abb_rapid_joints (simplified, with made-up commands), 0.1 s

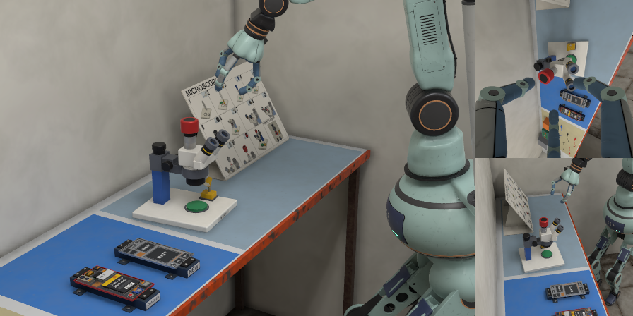R joints 9 -5 108 -8 40 -122, 474 -101 1134, 45 -18 -88, -38 85 -37, 70, tips 0 -43 146, 37 22 146, -37 21 146. Torso joints 236. Base. Camera 616 1813 1683, -8 -93 -37, -100 9 -1
MoveAbsJ [9.2,-5.2,107.8,-7.7,40.1,-122.1], v10, fine, tool0;
g_MoveTo 70.0;
Set_thumb [0.0,-42.8,146.5];
Set_index [37.2,21.6,146.4];
Set_middle [-37.4,21.4,146.5];
Set_torso [236.0];
Set_base [0.0,0.0,0.0];

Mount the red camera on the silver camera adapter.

Stop;
